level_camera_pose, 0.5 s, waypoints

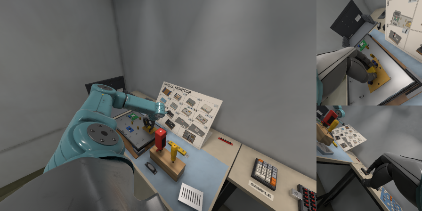R 330 474 -61, 14 82 55, 21 -57 79, 13, tips 15 27 125, 16 67 126, 6 44 74. L -60 535 577, 0 100 0, 70 0 -71, 19, tips 15 -29 124, 21 -62 126, 4 -63 125. Base. Head 60 32. Camera 598, 0 53 85, 100 0 0
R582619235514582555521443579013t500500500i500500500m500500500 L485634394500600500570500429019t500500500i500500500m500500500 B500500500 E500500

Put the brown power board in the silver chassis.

L485637395501600501570500429004t501484496i499511497m500505498
